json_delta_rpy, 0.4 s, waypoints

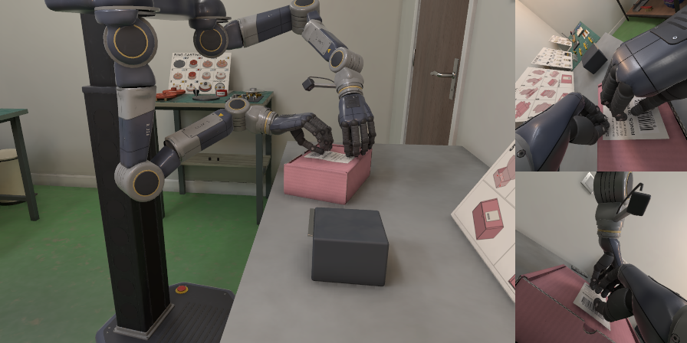R 458 2 893, 68 -4 -74, 73 -5 68, 8, tips 15 39 122, 21 62 125, 4 62 125, -13 63 122, -28 65 109. L 527 2 889, 14 1 -99, -18 98 -1, 0, tips 13 -45 123, 22 -47 123, 4 -50 125, -13 -51 122, -28 -53 109. Base. Camera 587 -973 1158, -28 91 -32, 96 29 -1

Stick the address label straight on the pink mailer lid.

{"right": {"position": {"x": -19.5, "y": 4.7, "z": -4.8}, "rotation": {"roll": 0.1, "pitch": 0.7, "yaw": 0.0}, "grip": 0.23, "thumb": {"thumb_x": -0.8, "thumb_y": -14.6, "thumb_z": 3.3}, "ring": {"ring_x": 0.0, "ring_y": 0.2, "ring_z": 0.1}, "little": {"little_x": -0.1, "little_y": 0.0, "little_z": 0.0}}, "left": {"position": {"x": 1.1, "y": 5.6, "z": -19.8}, "rotation": {"roll": 0.8, "pitch": 0.3, "yaw": -0.2}, "thumb": {"thumb_x": 5.7, "thumb_y": -25.7, "thumb_z": -12.9}, "index": {"index_x": -2.5, "index_y": 10.6, "index_z": -5.2}, "middle": {"middle_x": 0.4, "middle_y": 7.3, "middle_z": -3.8}, "ring": {"ring_x": 0.0, "ring_y": -0.3, "ring_z": 0.0}, "little": {"little_x": 0.0, "little_y": -0.4, "little_z": 0.0}}}
